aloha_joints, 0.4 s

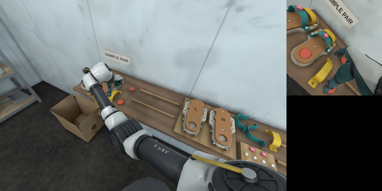R joints 56 -13 55 -37 -82 50, 686 -183 70, 0 0 -100, 72 -70 0, 96, tips 15 -11 123, 24 104 125, 7 105 125, -10 40 66, -21 39 60. Torso joints 272. Base. Head -30 40. Camera 114 -44 583, 60 -38 -71, -49 -87 5
[0.972, -0.221, 0.960, -0.642, -1.427, 0.867, 1.00, 0.015, -0.011, 0.123, 0.024, 0.104, 0.125, 0.007, 0.105, 0.125, -0.010, 0.040, 0.066, -0.021, 0.039, 0.060, 0.272, 0.000, 0.000, 0.000, -0.518, 0.698]

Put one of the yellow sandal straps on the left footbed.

[1.067, -0.240, 0.714, -0.732, -1.435, 1.176, 1.00, 0.015, -0.010, 0.123, 0.024, 0.104, 0.125, 0.007, 0.105, 0.125, -0.010, 0.040, 0.066, -0.021, 0.039, 0.059, 0.272, 0.000, 0.000, 0.000, -0.515, 0.699]
